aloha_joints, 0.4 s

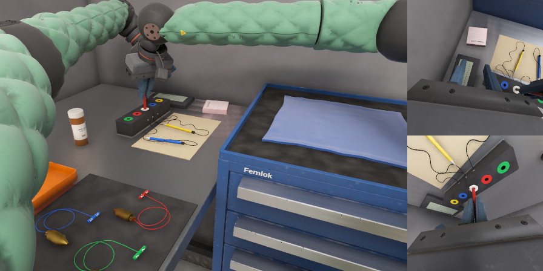R joints 96 16 -95 80 -102 69 -135, 953 106 88, 40 16 -90, -37 93 0, 6. L joints 92 10 -85 32 127 -90 81, 1054 15 119, -22 -62 -75, -86 49 -16, 40. Torso joints 571. Camera 201 173 347, 84 -27 -46, -30 -95 2
[1.598, 0.171, -1.490, 0.560, 2.222, -1.578, 1.409, 0.36, 1.682, 0.281, -1.650, 1.388, -1.772, 1.207, -2.359, 0.05, 0.571]

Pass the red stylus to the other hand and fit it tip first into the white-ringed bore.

[1.598, 0.170, -1.490, 0.558, 2.221, -1.579, 1.408, 0.36, 1.677, 0.277, -1.659, 1.389, -1.785, 1.203, -2.353, 0.00, 0.571]
